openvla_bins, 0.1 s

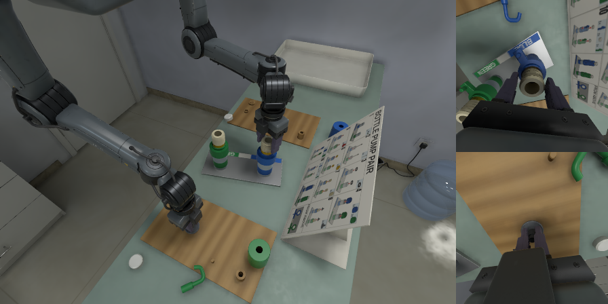R -115 226 722, 3 65 76, -54 65 -54, 14. L 131 -29 757, 4 65 76, 60 59 -54, 55. Base. Camera 724, -4 -65 -76

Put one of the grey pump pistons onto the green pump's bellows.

128 123 123 128 128 128 0 128 122 120 128 127 127 150 128 128 128
